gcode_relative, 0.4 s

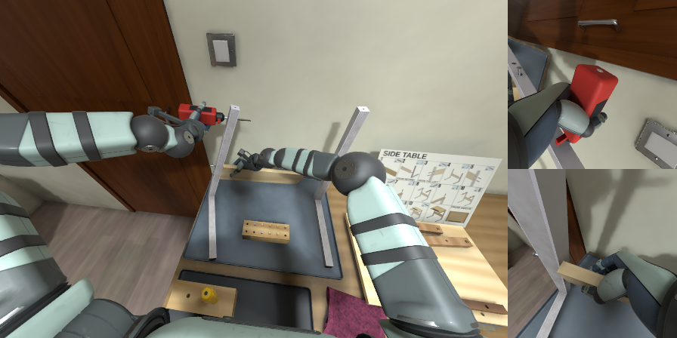R 584 148 163, -35 70 -63, 94 20 -29, 13, tips 9 28 103, 18 50 105, 4 57 107, -9 61 102. L 622 211 429, 91 -22 35, -40 -26 88, 10, tips 18 -27 101, 19 -52 104, 4 -46 101, -9 -55 101. Base. Head 6 48. Camera 134 10 699, 67 6 -74, 10 -100 0

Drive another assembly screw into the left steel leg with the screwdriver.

T1 G91 G1 X0.0 Y0.0 Z0.0 A0.0 B0.0 C0.0 S0.0
T2 G91 G1 X0.0 Y0.0 Z0.0 A0.0 B0.0 C0.0 S0.0
